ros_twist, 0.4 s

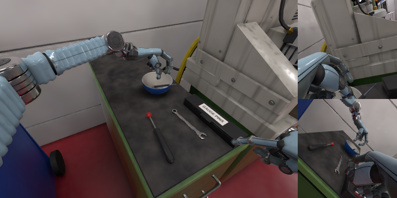R 413 -201 110, 12 1 -99, 64 76 9, 0, tips 34 119 86, 32 167 127, 6 63 69, -9 58 63, -21 58 57. L 708 131 131, -11 -36 -93, -86 49 -9, 35, tips 16 -63 127, 26 -115 127, 7 -115 127, -9 -63 71, -21 -60 63. Camera 166 25 464, 72 22 -66, 30 -96 0

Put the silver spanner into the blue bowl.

right_twist: {linear: {x: 0.000, y: 0.000, z: 0.000}, angular: {x: 0.00, y: 0.00, z: 0.00}}
right_gripper: {position: 0.000}
right_thumb: {thumb_x: 0.000, thumb_y: 0.000, thumb_z: 0.000}
right_index: {index_x: 0.000, index_y: 0.000, index_z: 0.000}
right_middle: {middle_x: 0.000, middle_y: 0.000, middle_z: 0.000}
right_ring: {ring_x: 0.000, ring_y: 0.000, ring_z: 0.000}
right_little: {little_x: 0.000, little_y: 0.000, little_z: 0.000}
left_twist: {linear: {x: -0.133, y: -0.097, z: -0.048}, angular: {x: 0.62, y: -0.15, z: -0.05}}
left_gripper: {position: 0.036}
left_thumb: {thumb_x: 0.000, thumb_y: 0.000, thumb_z: 0.000}
left_index: {index_x: 0.000, index_y: 0.000, index_z: 0.000}
left_middle: {middle_x: 0.000, middle_y: 0.000, middle_z: 0.000}
left_ring: {ring_x: 0.000, ring_y: 0.000, ring_z: 0.000}
left_little: {little_x: 0.000, little_y: 0.000, little_z: 0.000}
